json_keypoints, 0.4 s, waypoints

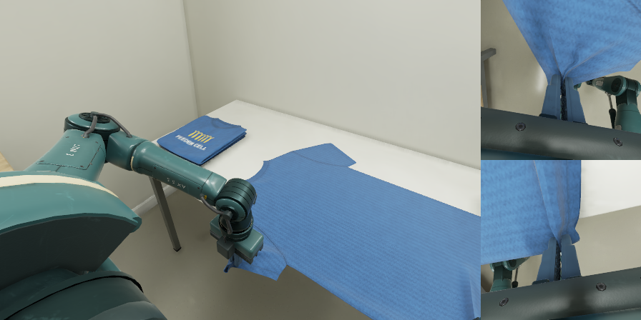R 399 -234 837, -1 0 -100, 0 -100 0, 4. L 302 220 837, -1 1 -100, 0 -100 -1, 4. Base. Head 37 37. Camera 99 52 1336, 63 48 -61, 60 -80 0
{"right": {"points": [400.3, -233.4, 956.9, 399.3, -221.5, 836.9, 399.4, -245.7, 836.9]}, "left": {"points": [303.6, 219.2, 956.6, 302.4, 208.4, 836.5, 302.5, 232.3, 836.7]}, "base": [0.0, 0.0, 0.000], "head": [0.649, 0.651]}

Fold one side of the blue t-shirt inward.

{"right": {"points": [369.5, -234.3, 957.3, 368.2, -221.9, 837.3, 368.3, -247.4, 837.3]}, "left": {"points": [274.7, 220.2, 956.7, 273.3, 211.5, 836.6, 273.3, 231.5, 836.8]}}
